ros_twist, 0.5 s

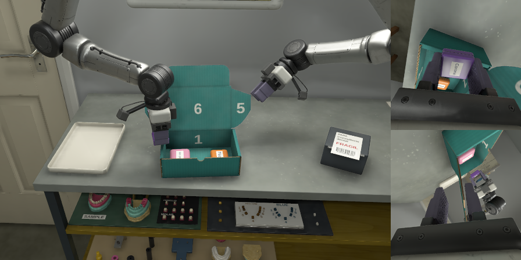R 212 -166 163, -40 68 -61, -90 -16 41, 30. L 52 126 112, 0 0 -100, 96 29 0, 44. Base. Camera -780 -22 704, 82 5 -57, 5 -100 0

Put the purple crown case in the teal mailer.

right_twist: {linear: {x: 0.000, y: 0.000, z: 0.000}, angular: {x: 0.00, y: 0.00, z: 0.00}}
right_gripper: {position: 0.030}
left_twist: {linear: {x: 0.022, y: -0.202, z: -0.011}, angular: {x: -0.01, y: 0.00, z: -0.33}}
left_gripper: {position: 0.038}
cmd_vel: {linear: {x: 0.000, y: 0.000}, angular: {z: 0.000}}
